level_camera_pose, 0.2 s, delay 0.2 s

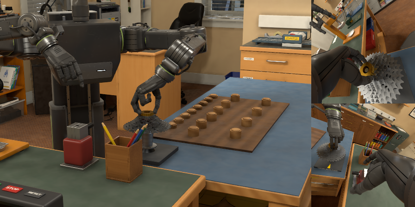R -246 310 1413, 21 96 21, 70 0 -72, 48, tips 12 -2 105, 12 80 105, 5 37 62, -8 34 55, -18 32 50. L -29 411 1447, 0 100 -1, 100 0 4, 35, tips 12 -16 104, 20 -63 105, 6 -63 105, -8 -35 47, -18 -35 43. Base. Camera 557, 0 26 97, 100 1 0
R439577603521596521570500428048t500500500i500500500m500500500r500500500l500500500 L493603612500600499600500504035t500500500i500500500m500500500r500500500l500500500 B500500500

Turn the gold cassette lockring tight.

Ri500499500l500500499 L493603612500600500600500507034t500501500i500499500m500499500r500499500
